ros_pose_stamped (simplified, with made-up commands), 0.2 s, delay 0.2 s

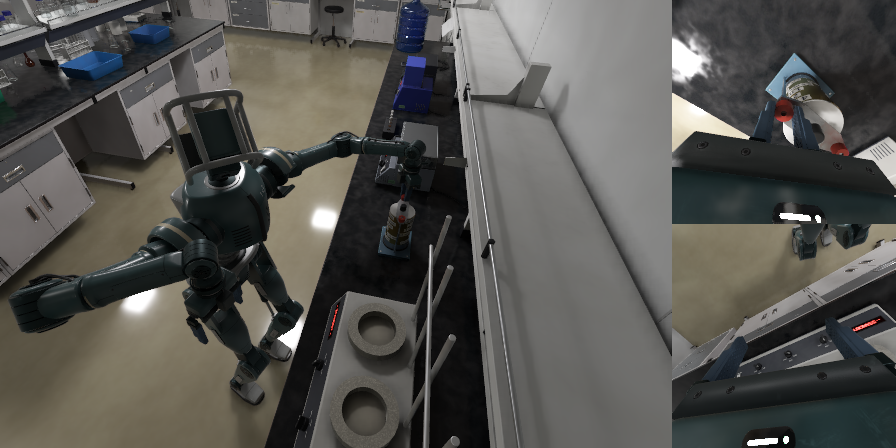R 273 -314 343, 0 0 -100, 0 100 0, 110. L 462 509 214, 0 1 -100, 67 -74 -1, 24. Base. Camera 690 -592 1070, -31 66 -69, 89 46 4
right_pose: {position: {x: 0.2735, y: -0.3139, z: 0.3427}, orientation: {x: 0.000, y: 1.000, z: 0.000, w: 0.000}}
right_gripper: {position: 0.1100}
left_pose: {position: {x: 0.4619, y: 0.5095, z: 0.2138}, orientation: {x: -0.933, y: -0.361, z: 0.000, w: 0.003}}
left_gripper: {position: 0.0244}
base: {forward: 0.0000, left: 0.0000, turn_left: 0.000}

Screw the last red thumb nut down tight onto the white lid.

right_pose: {position: {x: 0.2736, y: -0.3142, z: 0.3427}, orientation: {x: 0.000, y: 1.000, z: 0.000, w: 0.000}}
left_pose: {position: {x: 0.4624, y: 0.5080, z: 0.2137}, orientation: {x: -0.998, y: -0.061, z: -0.004, w: 0.000}}
left_gripper: {position: 0.0000}
